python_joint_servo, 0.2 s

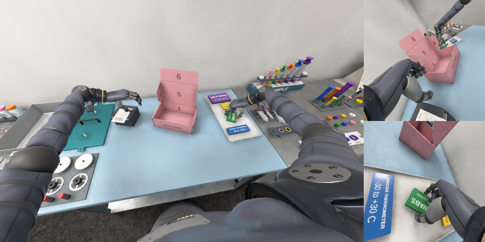R joints 33 63 -32 61 104 -69 -74, 520 -508 880, 1 0 -100, 62 79 0, 41, tips 15 9 124, 15 85 125, 6 43 75, -10 40 66, -21 39 59. L joints 67 17 -51 41 115 -75 -77, 664 57 1003, -1 -46 -89, -8 89 -46, 53, tips 15 -13 124, 21 -81 125, 4 -81 125, -12 -81 121, -28 -83 109. Torso joints 746. Base. Head -19 50. Camera 123 -26 1453, 61 -21 -76, -33 -94 0
right.servo_j([0.578, 1.099, -0.563, 1.067, 1.817, -1.199, -1.288])
right.gripper.move(0.041)
right.move_thumb(0.015, 0.009, 0.124)
right.move_index(0.015, 0.085, 0.125)
right.move_middle(0.006, 0.043, 0.075)
right.move_ring(-0.010, 0.040, 0.066)
right.move_little(-0.021, 0.039, 0.059)
left.servo_j([1.164, 0.297, -0.892, 0.714, 1.999, -1.303, -1.349])
left.gripper.move(0.053)
left.move_thumb(0.015, -0.013, 0.124)
left.move_index(0.021, -0.081, 0.125)
left.move_middle(0.004, -0.081, 0.125)
left.move_ring(-0.012, -0.081, 0.121)
left.move_little(-0.028, -0.083, 0.109)
torso.move(0.746)
base.move(0.000, 0.000, 0.000)
head.move(-0.335, 0.866)

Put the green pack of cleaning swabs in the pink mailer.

right.gripper.move(0.034)
right.move_thumb(0.015, 0.012, 0.124)
right.move_index(0.015, 0.079, 0.125)
right.move_middle(0.006, 0.044, 0.074)
right.move_ring(-0.010, 0.041, 0.067)
right.move_little(-0.022, 0.039, 0.059)
left.gripper.move(0.052)
left.move_thumb(0.014, -0.014, 0.124)
head.move(-0.333, 0.866)
